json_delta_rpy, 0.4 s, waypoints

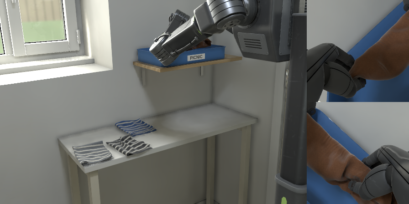R 685 -130 1215, 28 13 -95, 93 19 30, 1, tips 14 34 103, 18 48 105, 3 47 104, -11 45 103, -23 45 92. L 682 14 1214, 29 -11 -95, -94 13 -30, 0, tips 14 -37 101, 18 -49 105, 3 -49 104, -11 -45 102, -23 -47 92. Base. Camera -695 891 1420, 84 -47 -29, -49 -87 -3

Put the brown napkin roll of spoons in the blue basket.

{"right": {"position": {"x": 0.2, "y": 0.3, "z": -11.6}, "rotation": {"roll": -0.6, "pitch": 1.7, "yaw": 0.0}, "grip": 0.00, "thumb": {"thumb_x": 0.1, "thumb_y": 12.6, "thumb_z": -4.9}, "index": {"index_x": -1.2, "index_y": -9.8, "index_z": -4.1}, "middle": {"middle_x": 0.1, "middle_y": -1.6, "middle_z": -0.7}, "ring": {"ring_x": 0.8, "ring_y": -0.7, "ring_z": -0.6}, "little": {"little_x": 0.7, "little_y": -0.6, "little_z": -0.2}}, "left": {"position": {"x": 0.2, "y": 0.1, "z": -11.9}, "rotation": {"roll": 0.0, "pitch": 0.3, "yaw": 0.0}, "thumb": {"thumb_x": 0.7, "thumb_y": -7.9, "thumb_z": -3.2}, "index": {"index_x": -0.5, "index_y": 8.2, "index_z": -3.1}, "middle": {"middle_x": 0.4, "middle_y": 1.2, "middle_z": -1.2}, "ring": {"ring_x": 0.0, "ring_y": -0.3, "ring_z": 0.0}, "little": {"little_x": 0.1, "little_y": -0.3, "little_z": 0.0}}, "base": {"forward": 0.0, "left": 0.3, "turn_left": 0.0}}
